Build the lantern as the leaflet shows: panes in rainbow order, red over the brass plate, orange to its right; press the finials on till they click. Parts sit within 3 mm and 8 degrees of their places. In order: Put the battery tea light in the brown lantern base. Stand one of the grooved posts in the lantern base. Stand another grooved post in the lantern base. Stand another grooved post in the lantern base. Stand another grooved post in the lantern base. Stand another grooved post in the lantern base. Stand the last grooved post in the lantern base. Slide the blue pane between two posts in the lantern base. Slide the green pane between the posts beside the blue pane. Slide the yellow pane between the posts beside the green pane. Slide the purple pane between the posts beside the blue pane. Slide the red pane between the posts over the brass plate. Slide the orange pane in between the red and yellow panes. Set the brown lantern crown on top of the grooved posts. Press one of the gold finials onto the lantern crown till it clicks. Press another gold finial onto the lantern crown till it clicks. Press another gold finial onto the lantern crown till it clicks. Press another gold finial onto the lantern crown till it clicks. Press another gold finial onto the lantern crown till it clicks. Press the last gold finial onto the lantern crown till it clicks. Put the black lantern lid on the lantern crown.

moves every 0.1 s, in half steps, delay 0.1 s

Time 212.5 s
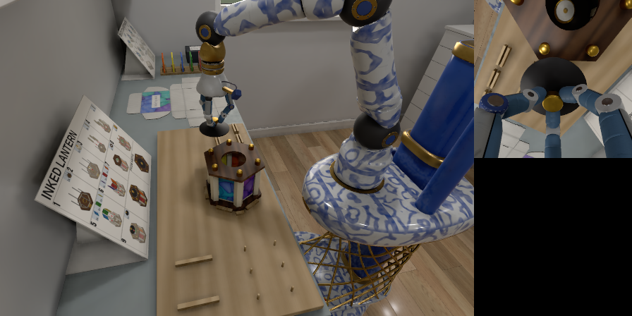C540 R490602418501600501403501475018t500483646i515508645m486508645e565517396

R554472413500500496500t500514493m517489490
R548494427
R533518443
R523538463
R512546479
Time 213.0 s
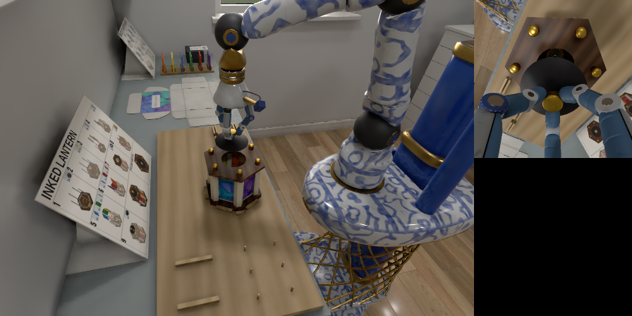C540 R501603401502600502403503475018t500483646i515508645m486508646e576513396

R505544491
R501530497
hold
hold
hold
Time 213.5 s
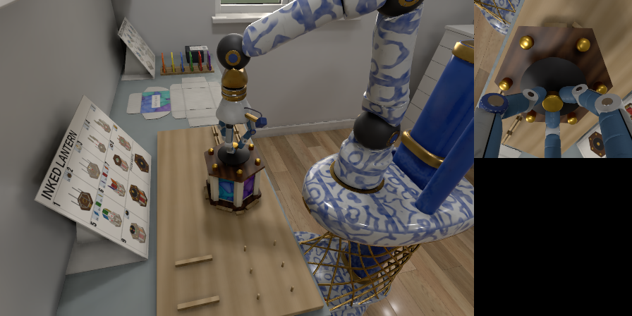C540 R502609400503600501403503475018t500483646i515508645m486508646e574514395

R500500500
hold
R500504500
R500508500499500498500
R500512500
R500512500
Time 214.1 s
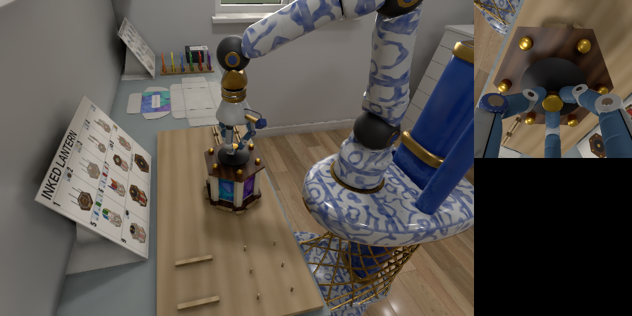C540 R502611399504600501403504475018t500483646i515508645m486508646e573514394

R500510500i484490491
R500510500
R500510500
R500506500
hold
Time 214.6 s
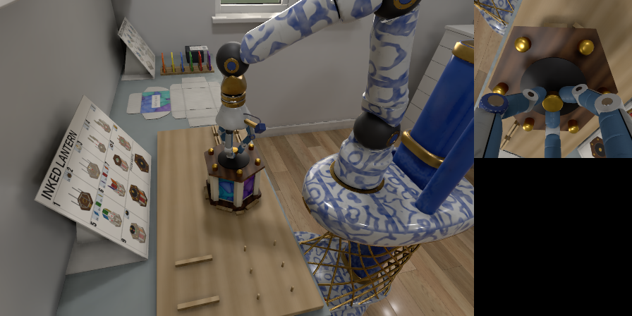C540 R502614399504600501403504475018t500483646i515508645m486508646e572514394

hold
R500498500t500508496i491494495m509494495
R500496500t500501500i499499500m501499500
Rt500499500i501500500m499500500
Rt500499500i501501500m499501500
Rt500498499i501501499m499501499
Rt500498499i502501499m498501499
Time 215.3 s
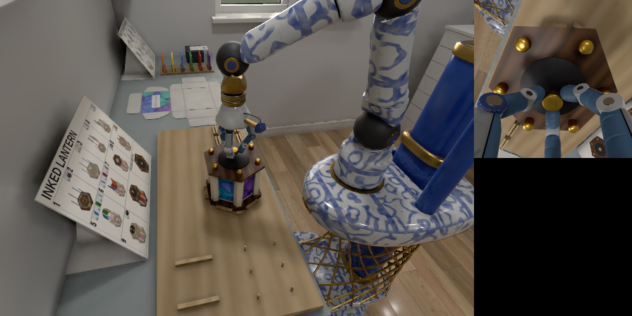C540 R502613399504600501403504475022t500480646i517509646m484509646e572514394

Rt500496500i503502500m497502500
Rm496502500
R500492500i503502501m497502501
R500476500t500498501m497502501
R500456500
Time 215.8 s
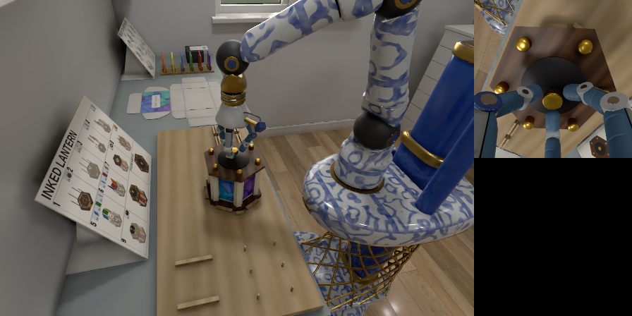C540 R502611399503600501403504475031t500476646i520511646m479512646e573514394

R503438497
R507430486t500495500i505503500m496503500
R513434467t500490500i509506500m491505500
R521444446t500485500i513508500m487507500
R529456429t500483500i515509500m485509500
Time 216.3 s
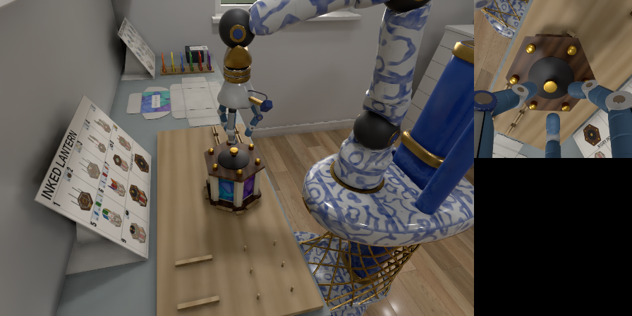C540 R505594393503600501403503475052t500465647i529517646m471517647e581512398

R532466421t500487500i513507500m488507500
R532472421
R529476429t500497500m496502500
R523480445
R514488465
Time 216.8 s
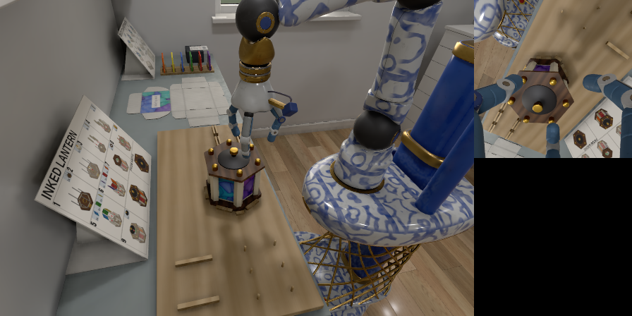C540 R513587374503600502403503475079t500453647i541524646m459524647e586511398

R506494484
hold
hold
hold
hold
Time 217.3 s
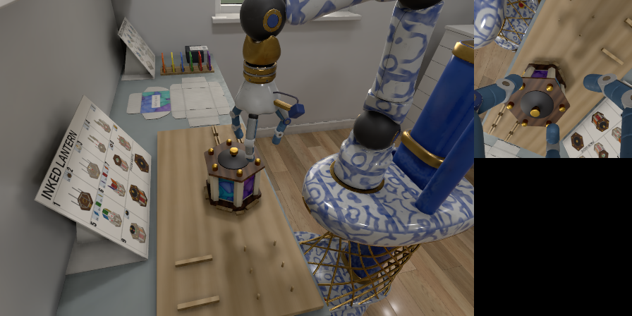C540 R513586372503600501403504475079t500452647i541524646m459524647e586511398

R500500500
hold
hold
hold
hold
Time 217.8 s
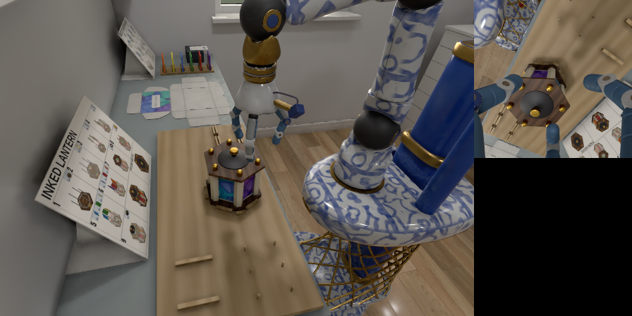C540 R513586371503600501403504475079t500452647i541524646m459524647e586511398

done
